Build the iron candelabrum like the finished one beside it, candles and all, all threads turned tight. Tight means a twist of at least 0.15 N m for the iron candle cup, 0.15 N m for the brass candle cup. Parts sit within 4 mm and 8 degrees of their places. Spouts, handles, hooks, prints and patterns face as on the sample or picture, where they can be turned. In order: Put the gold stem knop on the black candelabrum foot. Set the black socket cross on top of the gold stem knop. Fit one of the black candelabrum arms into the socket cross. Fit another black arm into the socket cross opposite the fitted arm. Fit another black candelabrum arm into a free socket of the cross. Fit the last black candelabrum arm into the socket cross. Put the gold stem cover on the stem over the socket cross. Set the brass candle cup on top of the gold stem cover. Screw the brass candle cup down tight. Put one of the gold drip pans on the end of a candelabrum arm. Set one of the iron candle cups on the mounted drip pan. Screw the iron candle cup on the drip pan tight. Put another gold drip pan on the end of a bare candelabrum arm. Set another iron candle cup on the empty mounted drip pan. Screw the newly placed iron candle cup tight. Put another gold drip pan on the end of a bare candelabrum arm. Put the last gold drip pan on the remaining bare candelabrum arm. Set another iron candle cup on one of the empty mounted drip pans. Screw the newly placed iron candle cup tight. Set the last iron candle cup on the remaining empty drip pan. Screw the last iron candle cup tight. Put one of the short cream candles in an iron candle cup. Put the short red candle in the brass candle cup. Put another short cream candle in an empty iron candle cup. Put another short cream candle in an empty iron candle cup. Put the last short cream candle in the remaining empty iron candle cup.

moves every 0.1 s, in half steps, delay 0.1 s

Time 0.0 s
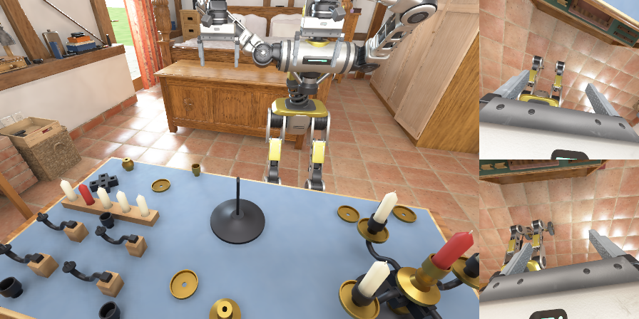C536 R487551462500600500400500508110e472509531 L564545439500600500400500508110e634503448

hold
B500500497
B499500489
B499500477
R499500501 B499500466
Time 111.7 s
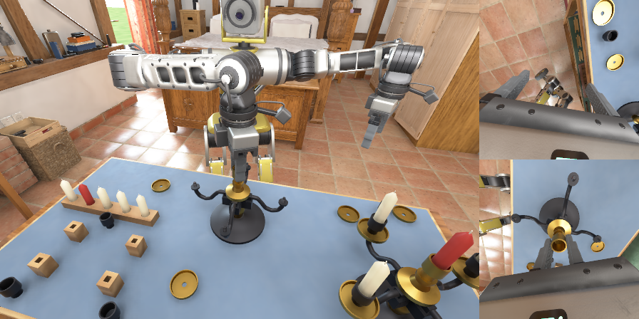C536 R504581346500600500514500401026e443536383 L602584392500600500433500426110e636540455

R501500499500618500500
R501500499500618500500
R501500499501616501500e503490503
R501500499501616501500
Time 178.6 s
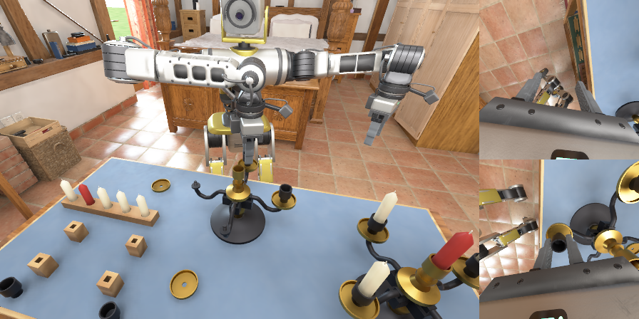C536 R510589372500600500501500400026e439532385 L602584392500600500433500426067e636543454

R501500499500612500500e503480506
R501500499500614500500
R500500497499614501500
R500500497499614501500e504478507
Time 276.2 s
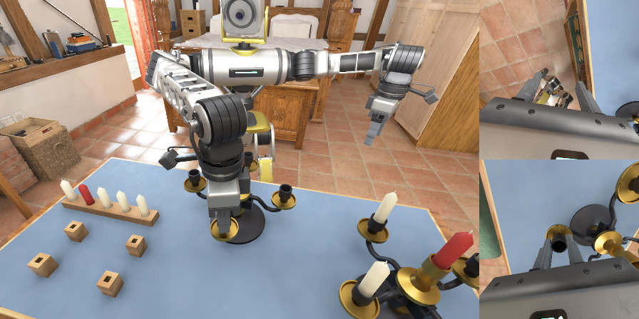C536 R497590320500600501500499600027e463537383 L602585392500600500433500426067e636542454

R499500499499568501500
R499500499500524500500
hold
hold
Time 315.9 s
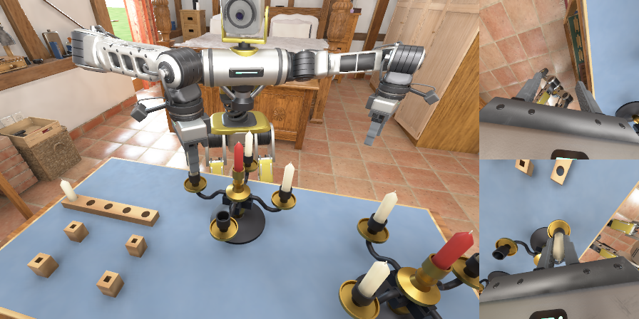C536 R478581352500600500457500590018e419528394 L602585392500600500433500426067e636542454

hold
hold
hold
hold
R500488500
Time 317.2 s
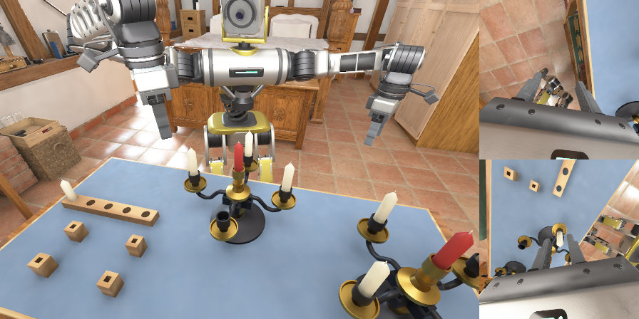C536 R464556349507600503460500592031e416521399 L602585392500600500433500426067e636542454

R400526480507506484500e455530521
R402532485505506486507
R402534493505508486500
R402536502505508486500
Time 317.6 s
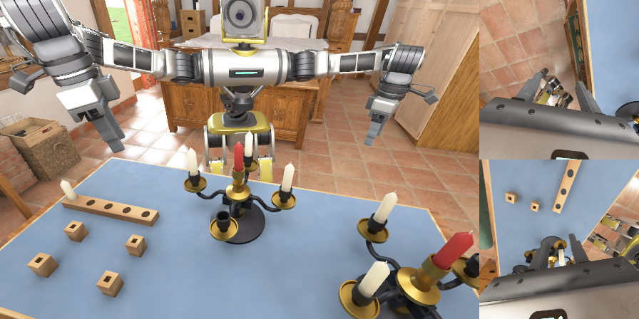C536 R442562344519598507465500594038e406527403 L602585392500600500433500426067e636542454

R403536510505506486500
R404534517504506484500
R405534526505508483500
R406536533507506484500e470524535
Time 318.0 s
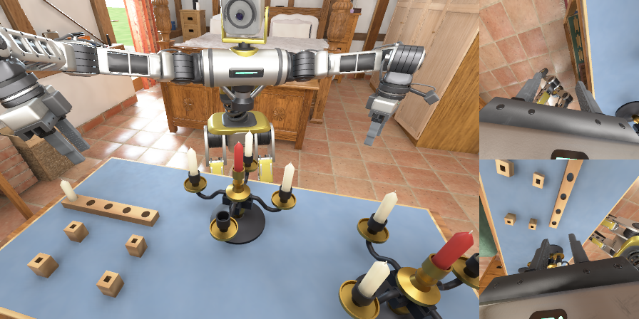C536 R421569346532594510470500595038e397535409 L602585392500600500433500426067e636542454

R411536537505506486500e473520535
R413540539502506486500e474520533
R415550538502506486500e480526527
R430558530502506489500
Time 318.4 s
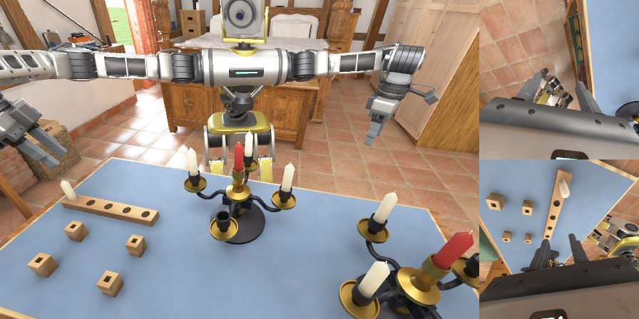C536 R400578354543589511474500597038e390541417 L602585392500600500433500426067e636542454

R450564521503504491500
R471556514
R487540507501500499500
R496522502
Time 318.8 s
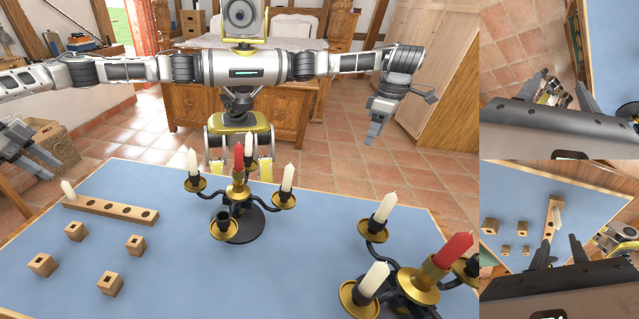C536 R390591358549587512477500597038e388546420 L602585392500600500433500426067e636542454

hold
R501500499
hold
hold
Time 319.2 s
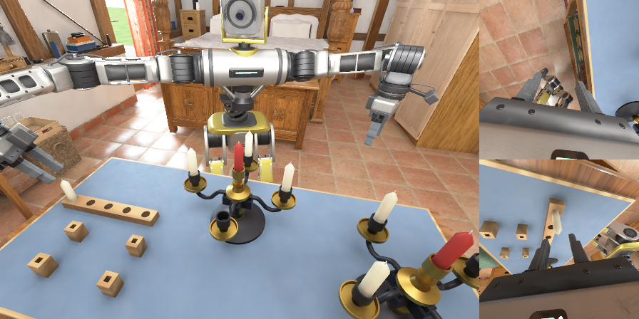C536 R390593358549586512477500597038e388547419 L602585392500600500433500426067e636542454

hold
R503514500
R507532501
R509546503
R510552501
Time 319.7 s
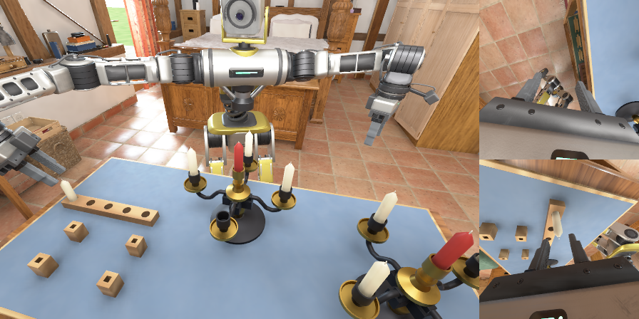C536 R391596358549587512477500597038e388548420 L602585392500600500433500426067e636542454

R511552502
R510548501
R507534501
R504520501
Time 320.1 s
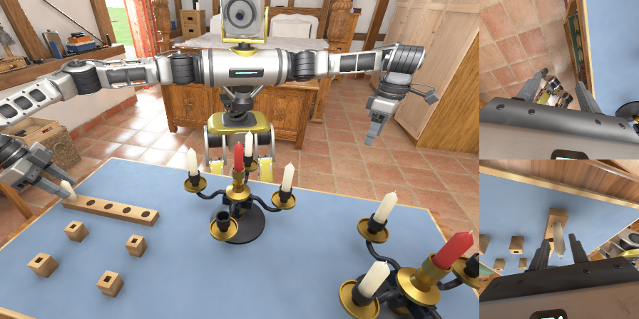C536 R393607359549586512477500597038e387551421 L602585392500600500433500426067e636542454

R501508501499502501500
R500502500
R499500499500500500500
R501500499500500500462
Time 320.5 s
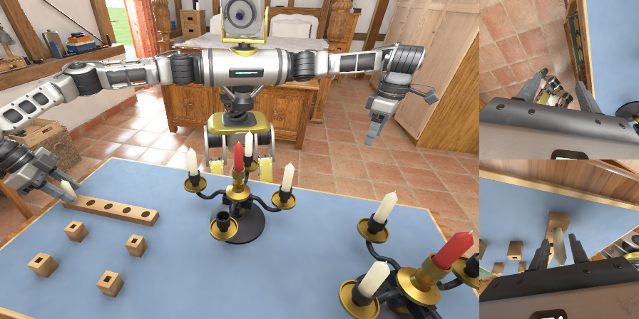C536 R394610359548587511477500597038e387552422 L602585392500600500433500426067e636542454

hold
hold
hold
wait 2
R499480501
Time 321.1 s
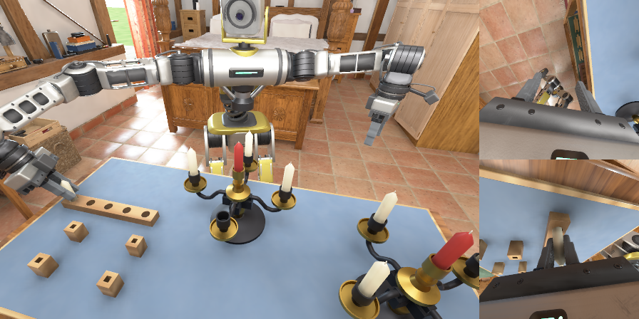C536 R394610359548587511478500597018e387552421 L602585392500600500433500426067e636542454

R501456499
R514432494e501474499
R531420488500502500500e501470499
R556428476500504500500e504482493
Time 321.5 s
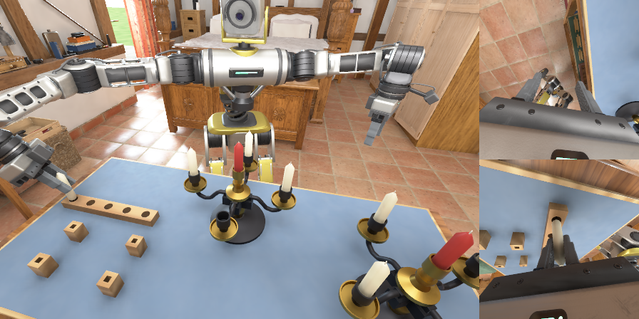C536 R395601358548587511478500597018e387549422 L602584392500600500433500426067e636542454

R577444468501506499500e509484484
R589458463501508499500e512484478
R595466460500510500500
R598474460500510500500
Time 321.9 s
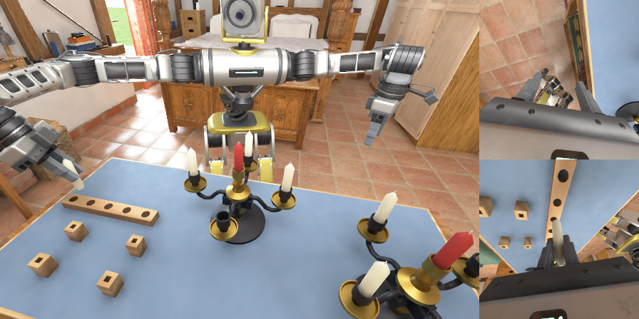C536 R411588352549587509482500598018e389545419 L602585392500600500433500426067e636542454

R598478457499508499500
R598480457499508499500
R596478459500510500500e533478459
R598478460500510500500
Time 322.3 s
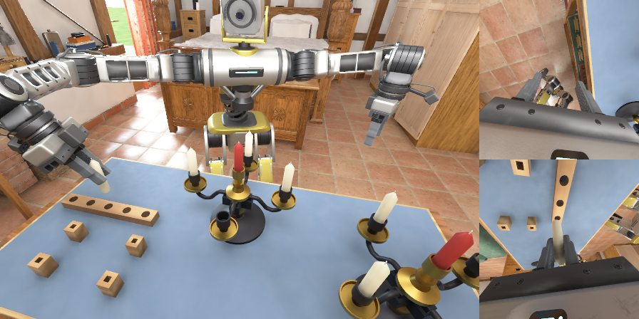C536 R433582344549587506489500599018e394542411 L602585392500600500433500426067e636542454

R598478460499510499500
R596480459499508499500
R595478458499508499500
R598476457500510500500
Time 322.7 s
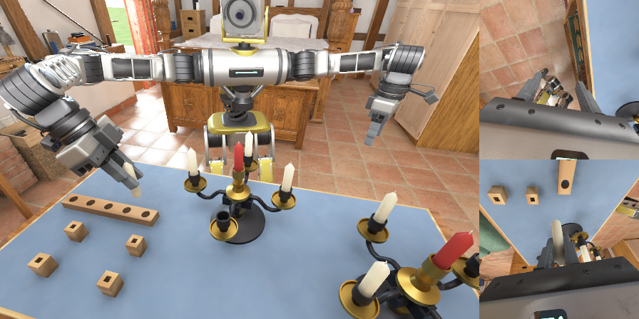C536 R455578335550587502496500600018e404538402 L602585392500600500433500426067e636542454

R596478459500510500500e567478456
R596478459499508499500e571478460
R595478460497508500500
R587480463499508501500
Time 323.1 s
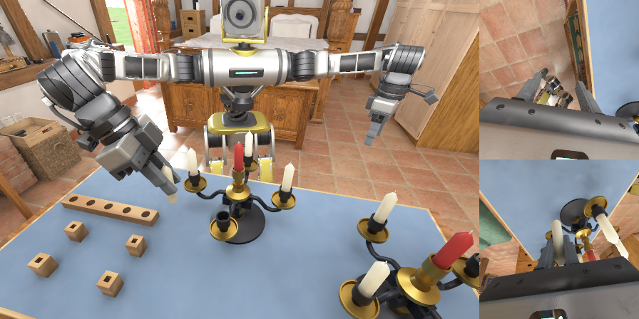C536 R477573327550587499503499600018e419534392 L602585392500600500433500426067e636542454

R571484471500508500500
R549490480
R528494488499502499500
R511496494
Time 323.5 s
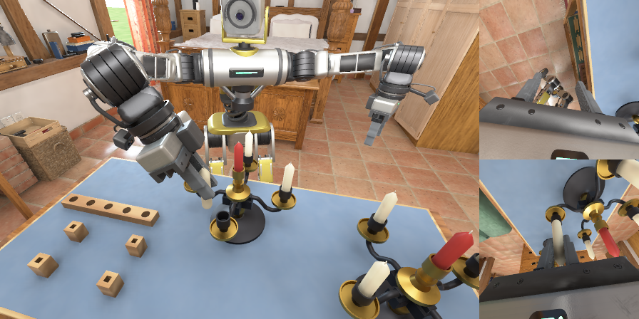C536 R493569321550587496508500600018e434533386 L602585392500600500433500426067e636542454

hold
hold
hold
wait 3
R511508500
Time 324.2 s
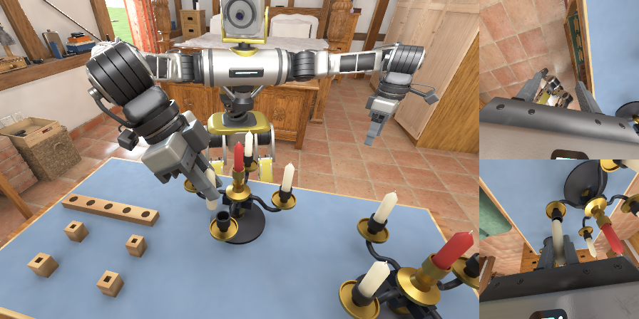C536 R495569320550587496508500600018e435533386 L602585392500600500433500426067e636542454

R524514498501502501500
R524514498
R517512499
R507512498
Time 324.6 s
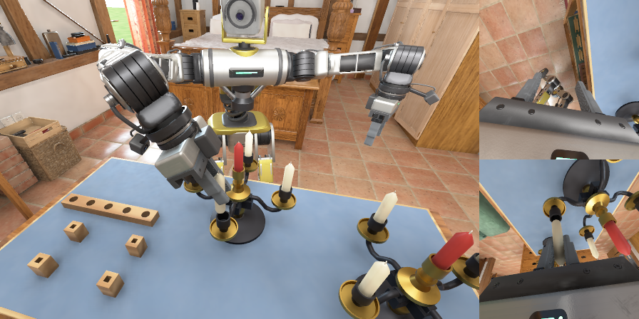C536 R499571320549587496509499600018e438533385 L603585392500600500433500426067e636542454

R503514500
R500516500
R500518500
R500522500
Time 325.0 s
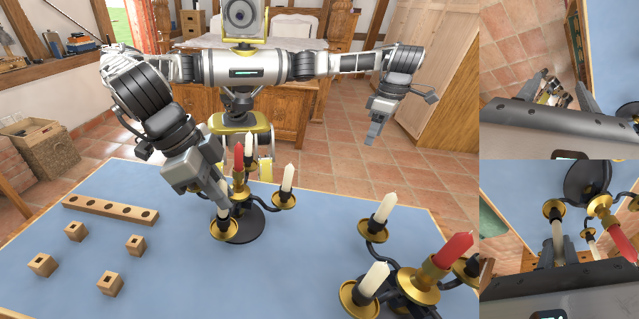C536 R499575320549587496509500600018e438535385 L602585392500600500433500426067e636542454

R500524500
R497528500e496506499
R500532500e497504500
R500532500
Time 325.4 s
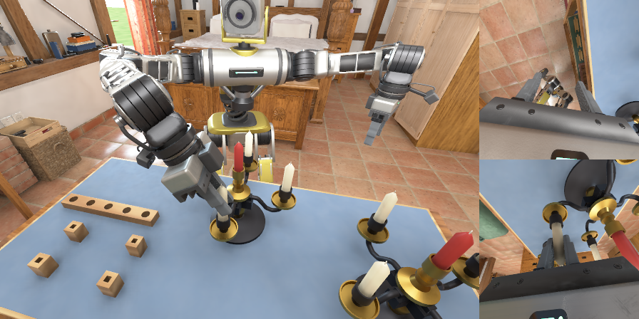C536 R499579320550586495509500600018e436536384 L602584392500600500433500426067e636542454

R500528500
hold
hold
R500508500
R500502500
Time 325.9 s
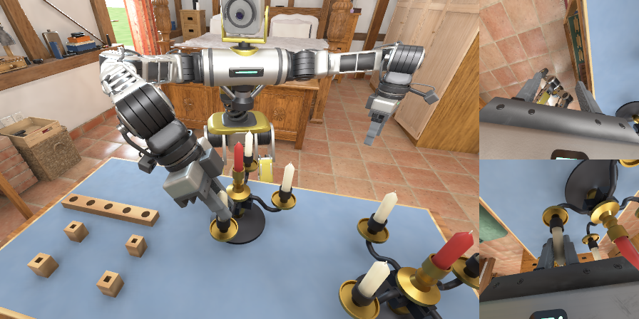C536 R499581320550586495509500600018e436537384 L602585392500600500433500426067e636542454

R500500500
hold
hold
R500500500499500501513
hold
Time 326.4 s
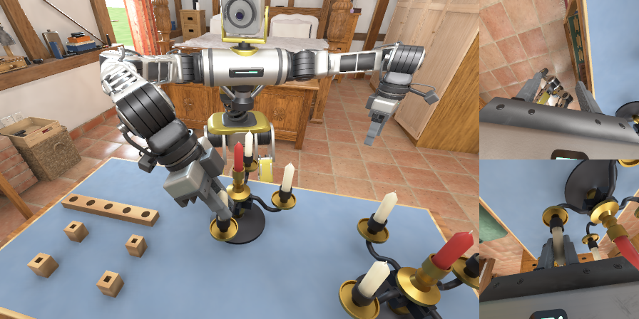C536 R500581320550587496509500600018e436537384 L602585392500600500433500426067e636542454

hold
R500500500
R500490500
R500472500
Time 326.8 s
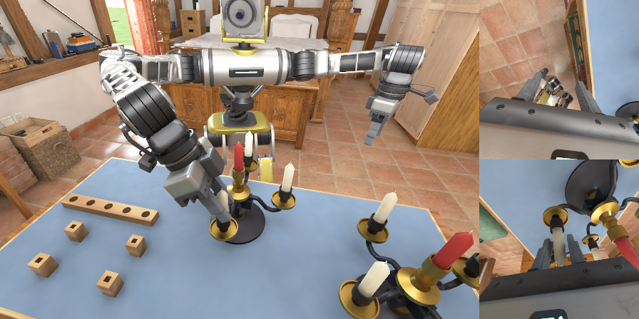C536 R499581320549587495509500600031e436537384 L602585392500600500433500426067e636542454

R499446501
R494422503501498501500
R487410505501496501500
R478406509502494504500
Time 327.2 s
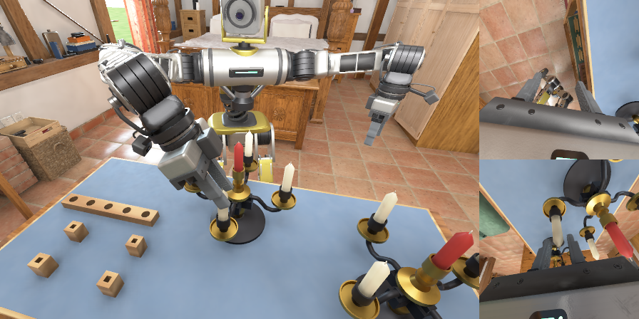C536 R499572320549587495509500600031e438532385 L602585392500600500433500426067e636542454

R459416517502490507500
R441438524500486511500
R425472531500482514500e468474519
R412508535499478516500e441488522
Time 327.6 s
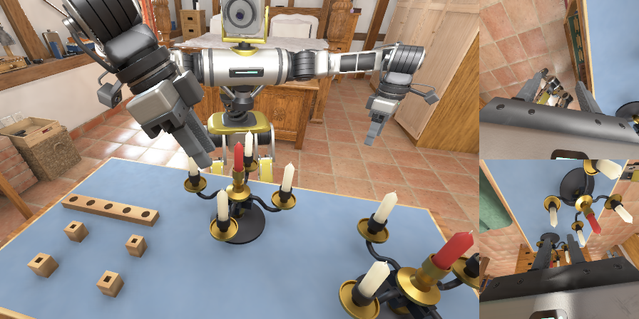C536 R490551323544590500501500600031e440525387 L602585392500600500433500426067e636542454

R409532541499476516539e424502525
R412544546501478517500
R420546553498478517500
R425548559498476517500
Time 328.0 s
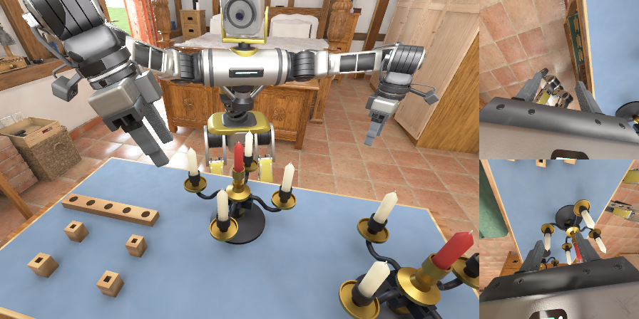C536 R470557332532594505484500599070e425524393 L602585392500600500433500426067e636542454

R430548563498478517500
R434548567496478516500
R438548571496476516500
R441548574496478516500e438518557
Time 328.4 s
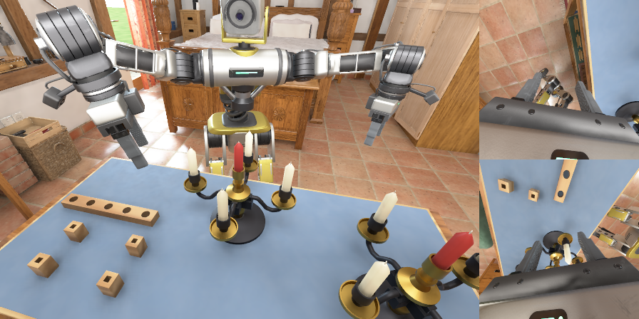C536 R454567345519598506467501594070e407528402 L602585392500600500433500426067e636542454

R444546574495478514500
R447546577495478514500
R454542572495480514500
R462536561495482511500
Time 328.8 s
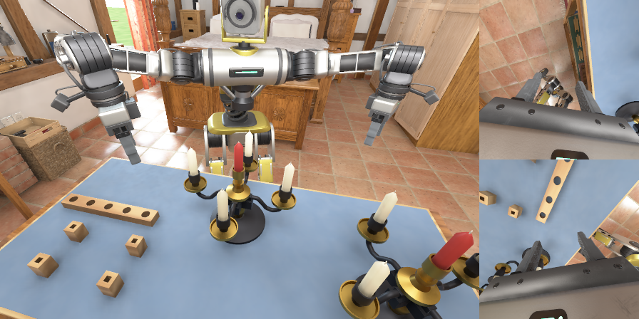C536 R441578362507600503451500587070e393534416 L602585392500600500433500426067e636542454

R473526546497486509500
R483516530499492504500
R492508514500496503500
hold
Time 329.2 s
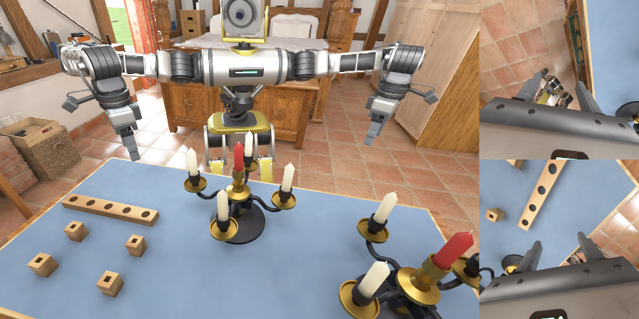C536 R434584372501600500442500582070e386540425 L602585392500600500433500426067e636542454

R500500500500500500500
R500500500
hold
R500500500
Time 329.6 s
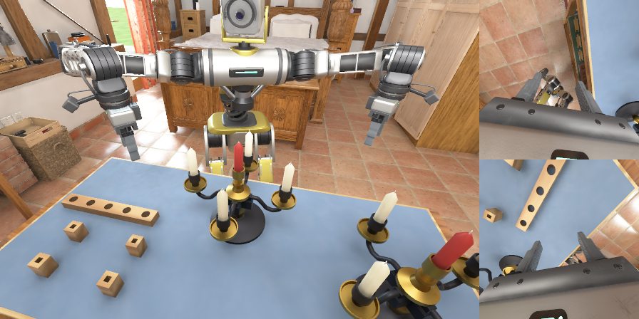C536 R434584373500600500442500581070e386540426 L602585392500600500433500426067e636542454

hold
hold
hold
hold
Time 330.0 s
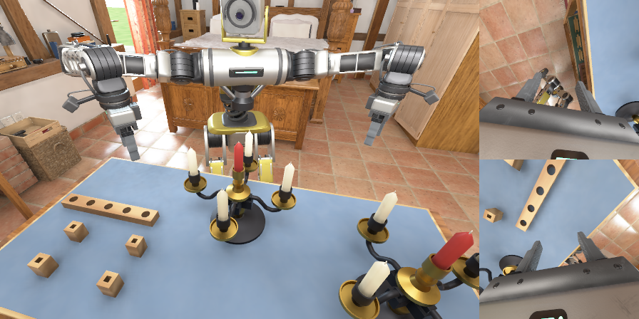C536 R434584373500600500442500581070e386540426 L602585392500600500433500426067e636542454

hold
hold
hold
hold
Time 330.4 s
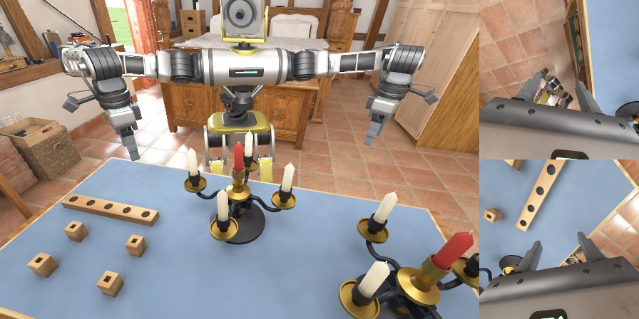C536 R434584373500600500442500581070e386540426 L602585392500600500433500426067e636542454

done
